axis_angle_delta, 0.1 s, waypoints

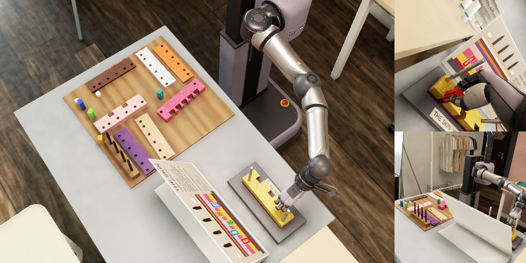R 595 -445 102, -3 -3 -100, -1 -100 3, 13, tips 14 28 104, 17 53 105, 4 53 105, -11 49 102. Base. Camera 804 -929 1576, -37 25 -90, 60 80 -2

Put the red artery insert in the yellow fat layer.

position: 0.1 0.1 -1.5; rotation: -0.56 -0.65 0.52 0.1; gripper: 0.0; thumb: 0.1 1.1 -0.3; index: 0.0 -0.8 -0.2; middle: -0.1 -0.4 -0.1; ring: 0.0 0.0 0.0
base: 0.0 0.0 0.1
